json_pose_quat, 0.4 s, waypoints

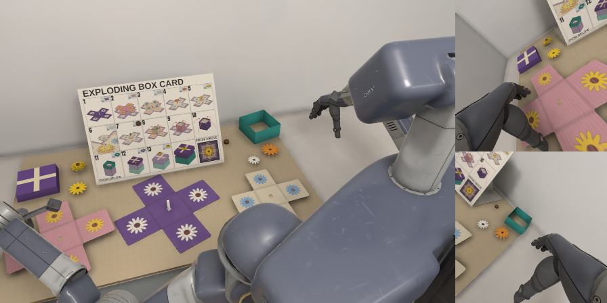R 497 -319 172, 0 0 -100, 100 0 0, 96, tips 15 -12 123, 21 106 124, 4 106 125, -13 107 122, -28 104 102. L 565 564 56, 0 0 -100, -100 -5 0, 96, tips 15 12 123, 21 -106 124, 4 -106 125, -13 -107 122, -28 -104 102. Camera -149 405 816, 67 -38 -64, -48 -87 2
{"right": {"position": [0.497, -0.319, 0.172], "rotation": [0.001, -0.707, -0.707, 0.001], "gripper": 0.096, "thumb": [0.015, -0.012, 0.123], "index": [0.021, 0.106, 0.124], "middle": [0.004, 0.106, 0.125], "ring": [-0.013, 0.107, 0.122], "little": [-0.028, 0.104, 0.102]}, "left": {"position": [0.565, 0.564, 0.056], "rotation": [0.001, 0.724, -0.689, 0.002], "gripper": 0.096, "thumb": [0.015, 0.012, 0.123], "index": [0.021, -0.106, 0.124], "middle": [0.004, -0.106, 0.125], "ring": [-0.013, -0.107, 0.122], "little": [-0.028, -0.104, 0.102]}}

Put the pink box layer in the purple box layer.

{"right": {"position": [0.497, -0.320, 0.172], "rotation": [0.001, -0.707, -0.707, 0.000]}, "left": {"position": [0.564, 0.565, 0.025], "rotation": [-0.002, 0.724, -0.689, -0.003]}}
